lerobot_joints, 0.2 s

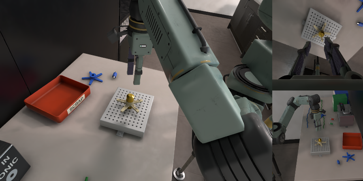R joints -58 111 55 114 -126 -109 99, 568 -41 209, 0 -1 -100, 20 -98 1, 40. Torso joints 606. Base. Camera 583 367 511, -4 -74 -67, -100 -3 9
{"j1.pos": -57.7, "j2.pos": 111.3, "j3.pos": 55.1, "j4.pos": 114.2, "j5.pos": -125.8, "j6.pos": -109.3, "j7.pos": 98.7, "grip.pos": 34, "t1.pos": 606.4, "forward.pos": 0.0, "left.pos": 0.0, "turn_left.pos": 0.0}

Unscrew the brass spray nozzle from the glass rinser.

{"j1.pos": -56.6, "j2.pos": 109.2, "j3.pos": 56.8, "j4.pos": 116.3, "j5.pos": -123.5, "j6.pos": -108.3, "j7.pos": 115.9, "grip.pos": 34, "t1.pos": 606.6, "forward.pos": -0.1, "left.pos": 0.1, "turn_left.pos": 0.0}
